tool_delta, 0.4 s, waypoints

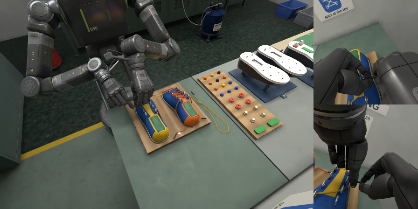R -124 492 372, 54 72 -44, 25 -63 -74, 0, tips 15 39 125, 16 54 126, 7 44 66, -10 41 59, -22 41 53. L -99 492 380, -21 94 -28, -54 12 83, 0, tips 15 -38 125, 16 -56 126, 7 -44 74, -10 -40 66, -22 -39 60. Base. Camera 604, -3 80 61, 100 4 0

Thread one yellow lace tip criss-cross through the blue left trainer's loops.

R500500500t501508497i501492497m500500500r500500500l500500500 L500500500t501493497i501506497m500500497r500500497l501500498 B500500500
